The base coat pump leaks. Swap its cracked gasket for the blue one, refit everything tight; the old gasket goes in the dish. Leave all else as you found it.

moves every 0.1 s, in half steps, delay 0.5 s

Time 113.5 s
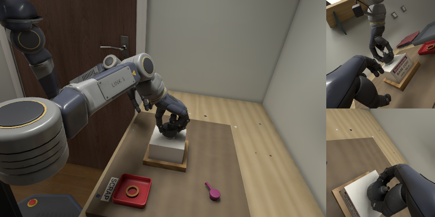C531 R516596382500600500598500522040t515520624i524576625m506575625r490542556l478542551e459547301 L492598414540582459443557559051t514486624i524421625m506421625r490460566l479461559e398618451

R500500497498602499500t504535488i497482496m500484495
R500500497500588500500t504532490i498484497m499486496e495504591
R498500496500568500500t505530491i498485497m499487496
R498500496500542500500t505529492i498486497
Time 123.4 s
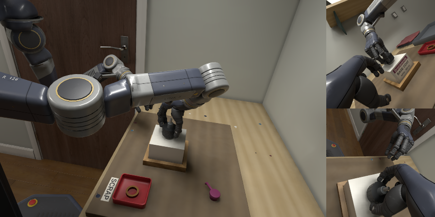C531 R516596382499600500445499584054t515512625i524581625m506581625r490540566l478539559e466550330 L492598415540582459443557559051t514486624i524421625m506421625r490460566l479461559e398618451

R497500498500506500500t501515498i499493499m500493498r500500499l500500499
R497500498500510500500t503533491i498484497m500485495r500500497l501500498
R497500498500522500500t506549478i497475493m499476490l501500497e496504462
R497498498500540500500t506552474i497472491m499474489r500500497
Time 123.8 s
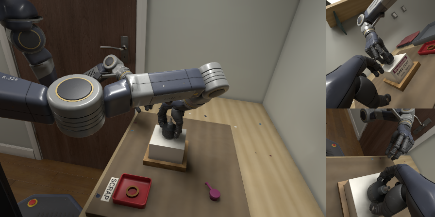C531 R516596382500600500445500584053t515512625i524581625m506581625r490540566l478539559e465550330 L492598414540582459443557559051t514486624i524421625m506421625r490460566l479461559e398618451

R496498499500564500500t507553472i497468489m499470488r500500497l501500498
R497498500500582500500t506551474i497468490m500471489r500500497l501500498
R497498500501590498500t506548476i496470491m501473490r500500497l500500498e471508411
R497498500501592498500t505543481i496475493m501477492r500500497l500500498
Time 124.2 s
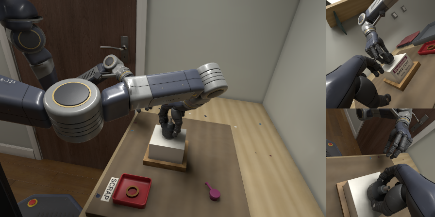C531 R516596382500600500449500586041t515520624i524576625m506576625r490540565l479539558e465551327 L492598414540582459443557559051t514486624i524421625m506421625r490460566l479461559e398618451

R497498500502588501500t504537486i497479495m501481494l500500498
R498498499502582501500t502529491i498483497m501485496r500501497l500501498e488466469
R497500500500580500500t501522494i497487497m501488497
R497500500500580500500t501519496i497488498m500489498l500501499
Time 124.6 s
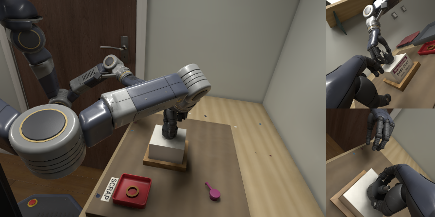C531 R516597381500600499501501600039t515521624i525575625m505575625r490540561l479539555e462555309 L492598414540582459443557559051t514486624i524421625m506421625r490460566l479461559e398618451

R498500499500582500500t502519496r499501499l500501499
R498500499500586500500t503526493i498485497m500486496r499502499
R498500499500592500500t503534489i497481495m500483494l500501499
R498500499500598500500t504541485i497477494m500479493l500501500
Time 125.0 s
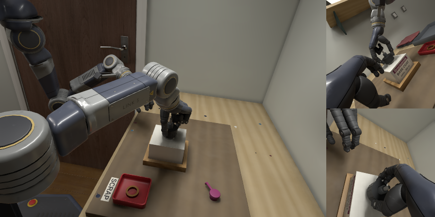C531 R516597381500600500561500579040t515521624i525576625m506575625r490541557l479540552e457551297 L492598414540582459443557559051t514486624i524421625m506421625r490460566l479461559e398618451

R500498500500600500500t504543483i496476493m500479492e527490585
R500498500500602500500
R500498497500602500500t505542484i496478494m500480493e518502600
R500498497500594500500t505539486i497480495m500482494
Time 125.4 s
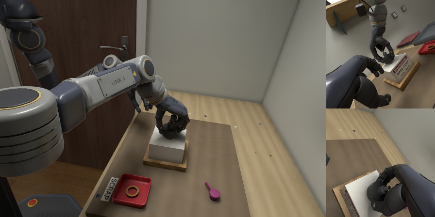C531 R516597382500600500596500527040t515520624i525575625m506575625r490542556l478541551e458542300 L492598414540582459443557559051t514486624i524421625m506421625r490460566l479461559e398618451

R498498496500576500500t506535488i497482496m500484495
R498498496500550500500t507531491i497485497m499486496
R496498495500524500500t510527492i497487497m499487496
Rt512525494i497489498m499489497
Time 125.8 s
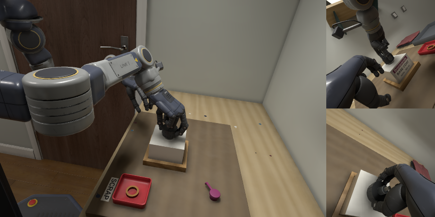C531 R516597382500600500588500453040t514519624i524574625m506574625r490543556l478542551e464541318 L492598414540582459443557559051t514486624i524421625m506421625r490460566l479461559e398618451

Rt513522495i497490498m499490497
Rt512523495i497489498
R498498499500510500500t512525494m499490497e499496512
R498498499500526500500t512529493i497486497m500488497e499496532
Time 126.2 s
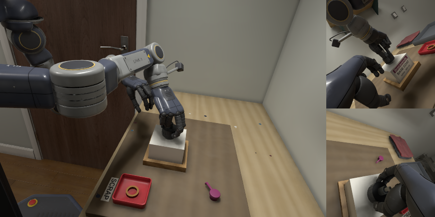C531 R516597382500600500556500417040t509519624i525573625m507574625r490543556l478542551e466543334 L492598415540582459443557559051t514486624i524421625m506421625r490460566l479461559e398618452

R498498499500538500500t512532490i497484496m500487496
R500498500500542500500t513534490m499487496
R500498497500536500500t514533490
R498498499500520500500t517532490
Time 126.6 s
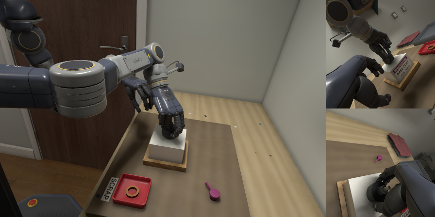C531 R516597382500600500555500417040t511519624i524574625m506574625r490543556l478542551e466543334 L492598414540582459443557559051t514486624i524421625m506421625r490460566l479461559e398618452

R497498498t519532491
Rt520530491i497486497m499487496
hold
Rt520529492m499489497
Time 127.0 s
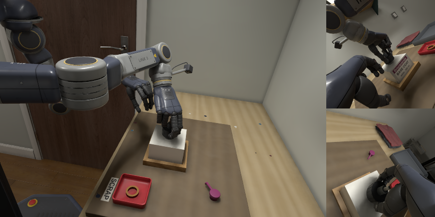C531 R516597382500600500535500406039t508519624i524573625m507574625r490543556l478542551e465543341 L492598414540582459443557559051t514486624i524421625m506421625r490460566l479461559e398618452

R500498497t516523495i497489498m500491498
Rt506509499i499496499m500496499
Rt500499500i500501500m500501500
R501496498t500498500i500502500m500502500
Rt501498500i500503500m500503500
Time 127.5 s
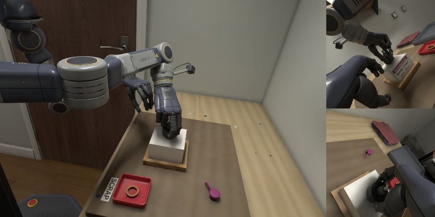C531 R516597382500600500529500404039t509519624i524574625m506574625r490543556l478542551e465544343 L492598414540582459443557559051t514486624i524421625m506421625r490460566l479461559e398618452

Rt501497500i500504500m500504500
Rt505490500i500510500m500511500r500498503l500500502
Rt507483500i500515500m500515500r500498506l501498505
R496500499t506489500i500511500m500511500r500498506l501497504
Rr500500502l501498504
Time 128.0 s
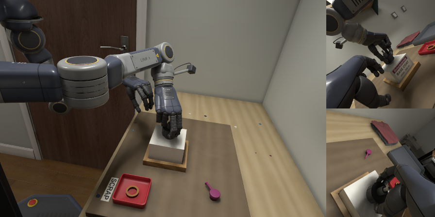C531 R516596382500600500527500404044t507516624i524575625m506575625r490543556l478542551e465544344 L492598414540582459443557559051t514486624i524421625m506421625r490460566l479461559e398618452

Rt501501500r500500502l500500503
R498492499r500500502
R498482499r500499503l500500502
R497468498i499500500r500500502
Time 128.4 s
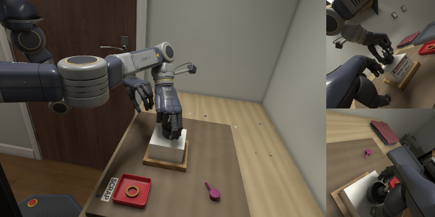C531 R516596382500600500527500404071t513503624i524589626m506589625r490541560l478540555e465544344 L492598414540582459443557559051t514486624i524421625m506421625r490460566l479461559e398618452

R497456498r500500502
R498442499l501500501
R500434497500498500500e493454502
R504444488500492500500e496454492
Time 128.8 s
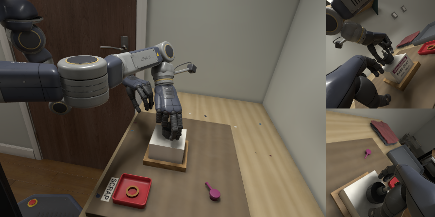C531 R516595382500600500527500404074t514502624i524591625m506591625r490540564l478540558e465543344 L492598414540582459443557559051t514486624i524421625m506421625r490460566l479461559e398618452

R512462477500482500500
R521482468500472500500
R526494462500468500500
R528498459500466500500
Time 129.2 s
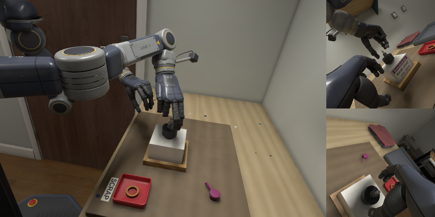C531 R516585382500600500527500404074t514502624i523591625m506591625r490540566l479539560e464539344 L492598414540582459443557559051t514486624i524421625m506421625r490460566l479461559e398618452

R528500459501464498500
R528508459501464498500
R528518459500464500500e494502441
R528528461500464500500e493506445
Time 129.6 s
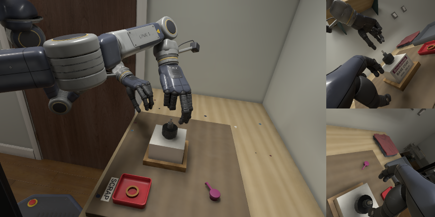C531 R520578377500600499542499409074t514502624i523591625m506591625r490540566l479539560e464532339 L492598414540582459443557559051t514486624i524421625m506421625r490460566l479461559e398618451

R528534461500464500500
R527538460500464500500
R527540460501464498500
R528540459501464498500
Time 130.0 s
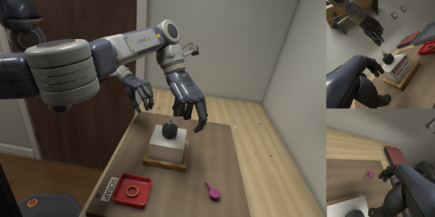C531 R527579368500600500565500424074t514502624i523591625m506591625r490540566l479539560e464531325 L492598414540582459443557559051t514486624i524421625m506421625r490460566l479461559e398618451

R528538459500464500500
R528538461500464500500e485526459
R528538461501464498500e488522466
R527538460501466498500
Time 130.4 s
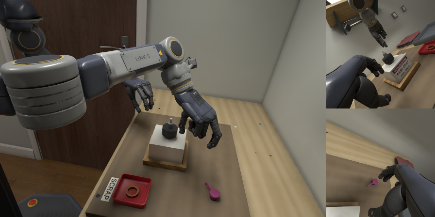C531 R533587359500600499584500445074t514502624i523591625m506591625r490540566l479539560e462534313 L492598414540582459443557559051t514486624i524421625m506421625r490460566l479461559e398618451

R526536462501466498500
R524532468500470500500
R520530470500474500500
R513530479500482500500
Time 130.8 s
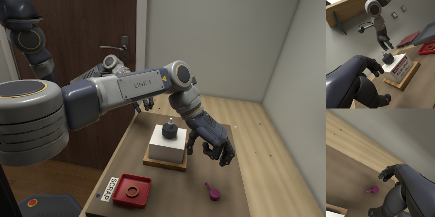C531 R539595351500600500595500467074t514502624i523591625m506591625r490540566l479539560e459540302 L492598414540582459443557559051t514486624i524421625m506421625r490460566l479461559e398618451

R507532488501490498500
R502530497501494498500
R498526499
R496514502
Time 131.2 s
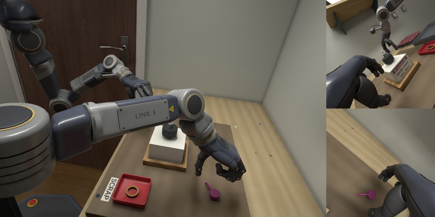C531 R546605342500600500600500495074t514502624i523591625m506591625r490540566l479539560e457547296 L492598414540582459443557559051t514486624i524421625m506421625r490460566l479461559e399618452

hold
R497498500
hold
hold
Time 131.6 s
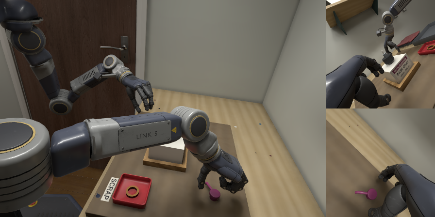C531 R548612340500600501600500503074t514502624i523591625m506591625r490540566l479539560e456552295 L492598414540582459443557559051t514486624i524421625m506421625r490460566l479461559e398618452

hold
R499498502
hold
R499498502
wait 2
Lt501499500
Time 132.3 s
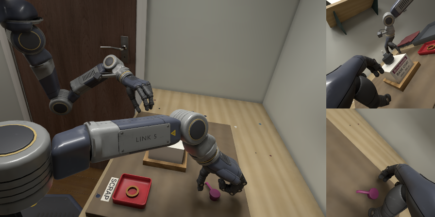C531 R548613340500600501600500502074t514502624i523591625m506591625r490540566l479539560e456553295 L492598414540582459443557559051t514486624i524421625m506421625r490460566l479461559e398618452

Lt513494501i501491500m500496501r500500501
Lt539475495i502472496m500484502r500501513l500501504
Lt551453480i503450482m500451495r497478546l497496526
Lt538437463i502453477m499444486r493427548l489464544
Lt503434455i500473483m498451476r493398512l485425526
Li500490491r496427488l484428501
Lt486482488i500493493m499489490l489459485
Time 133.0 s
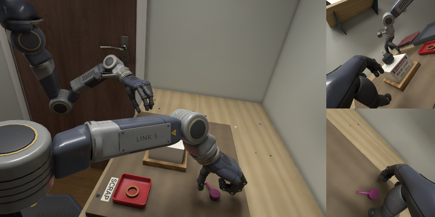C531 R548613340500600501600500502074t514502624i523591625m506591625r490540566l479539560e456553295 L492598414540582459443557559051t518485625i524418626m506420625r490460566l479461559e398618452

Lt493498501i501498499m500504503r500497497l498489493
Lt496507510i502506506m500543522r501518510l500505503
Lt490514515i502521517m501594507r505571513l504538514
Lt481518515i502525517m501598459r507596476l513573494
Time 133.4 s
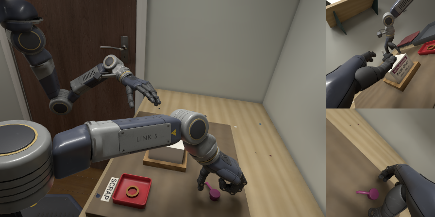C531 R548613340500600501600500502074t514502624i523591625m506591625r490540566l479539560e456553295 L492598414540582459443557559041t574417588i526364605m505359613r483390619l472423605e398618452

Lt478515509m501559439r506572444l515568461
Lt485509505i500510505m500515460r503526446l520533454
Lt494503499i499506503l505505471
Lt500503501m500499495l499500490
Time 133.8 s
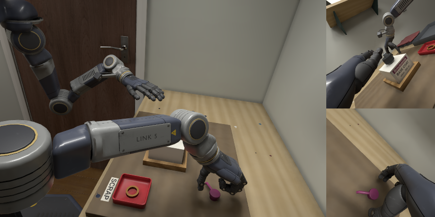C531 R548613340500600501600500502074t514502624i523591625m506591625r490540566l479539560e456553295 L492598414540582459443557559023t557401579i527362603m504363615r483367607l462384593e398618452

Rt501505500i500497500m500497500 Lt500502501i500502501m500499496
R497504500t501513500i500488500m500488500 Lt500502500l500499498
R497514500t500513500i500488500m500488500e502502507
R497520500t500512500i500489500m500488500
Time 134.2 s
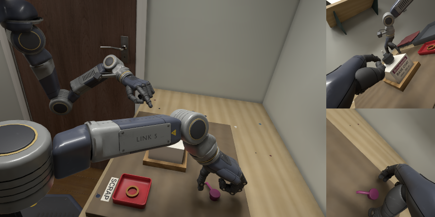C531 R548613340500600501600500502074t514502624i523591625m506591625r490540566l479539560e456553295 L492598414540582459443557559000t534419595i529387620m505460569r490463566l479463565e398618452

R496518502t500510500i500488500m500488500
R496516502t500509500i500488500m500488500
R497508500t500509500i500489500m500489500
R498504499t500508500i500494500m500494500
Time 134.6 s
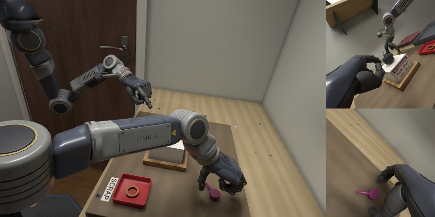C531 R548613340500600501600500502063t515508624i523586625m506587625r490540566l479539560e456554295 L492598414540582459443557559000t533422595i529390622m505459564r490462559l478463555e398618452

Rt500500499i500498499m500498499
Rt500504499i500498499m500497499r500500498l500500498
Rt501509498i499496499m500496498r500500497
Rr500500497l501500497
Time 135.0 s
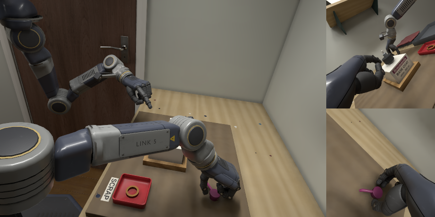C531 R548618340500600501600500502033t515522624i523570626m506570626r490540566l479539560e456555296 L492598414540582459443557559000t533422594i529390622m505459564r490462559l478462554e398617451

Rt501511498i499494499m500494498r500500497
R497496500r500500497l501500498
R497482500r500500497l500500498
R497464500r500500497l500500498
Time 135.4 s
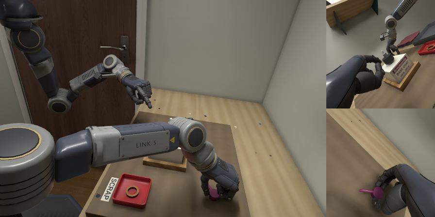C531 R548618340500600501600500502026t515525624i524565625m506566625r490540566l479539560e456555296 L492598414540582459443557559000t533422594i529390622m505459564r490462559l478462554e398617451

R494448505498496499500t500511497r500501497l500500498
R488438513500490500500e500468493
R476436529500480500500r500501498l500501498 L496492495502498504500
R465436544499470502500 L497484488505494506500
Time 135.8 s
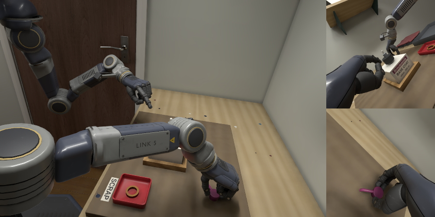C531 R548618340500600501600500502023t515526624i523564625m506565625r490540562l479539556e456555296 L492598414540582459443557559000t533422594i529390622m505459564r490462559l478462554e398617451

R460436550500464500500 L497478480507490508500
R458438551500462500500r500501499l500501499 L495474476509486512500
R458440551500462500500e498478499 L496466472511484516500e523494509
R458440554502462501500 L497462468513482517500e566470519
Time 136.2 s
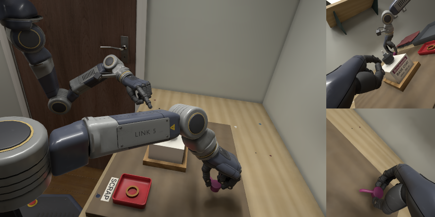C531 R547608341500600501600500506023t515526624i523564625m506565625r490540558l479540553e455550294 L492598414540582459443557559000t533422594i529390622m505459564r490462559l478462554e398618451

R459440552502464501500r499501499l500501499 L498460466513482517500
R459444552500464500500 L498462469511482516500
R458450554500462500500 L496466472511484513500
R456460552500462500500e510490517 L494472478509488512500
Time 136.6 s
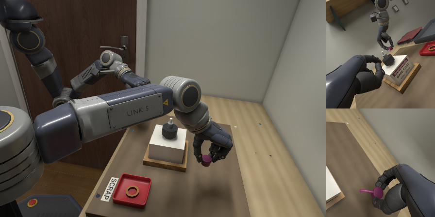C531 R539594352500600500595500531023t515526624i523564625m506565625r490541557l478541552e454546292 L491594411537587466435550557000t533422594i529390622m505459564r490462559l478462554e403616454

R458474551500464500500e510496517 L496480485506490509500
R459488549502464501500e513502522 L498486489504494505500
R463496547502466501500e513510522 L498492493503498502500
R469498539500472500500
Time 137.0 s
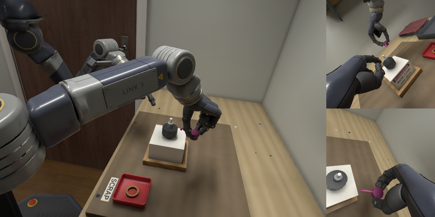C531 R530582363500600500582500557023t515526624i523564625m506565625r490542556l478542551e454542293 L491586404530593479422536551000t533422594i529390622m505459564r490462559l478462554e419609457

R476502529500480500500
R481510519500486500500
R490516510
R495520504
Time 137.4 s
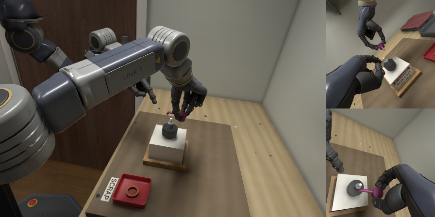C531 R521576375500600500563500578023t515526624i523564625m506565625r490542556l478542551e456541296 L490581400525596486416528547000t533422594i529390622m505459564r490462559l478462554e429603456

R497514500
R498504499500500500500
hold
hold
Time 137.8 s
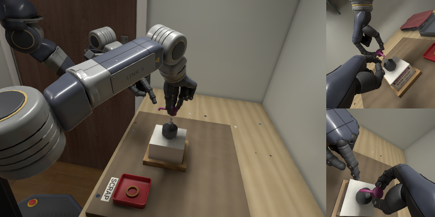C531 R516577382500600500549500587023t515526624i523564625m506565625r490542556l478542551e458543299 L490581400524596487416528547000t533422594i529390622m505459564r490462559l478462554e430602456

R500500500
R500502500
R499504502
R497506500
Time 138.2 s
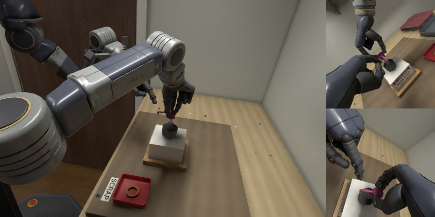C531 R516580382500600500548500588023t515526624i523564625m506565625r490542556l478542551e458545299 L490581400524596487416528547000t533422594i529390622m505459564r490462559l478462554e430602456

R497506500
R497504500
R498504499
R498504499
R498504499
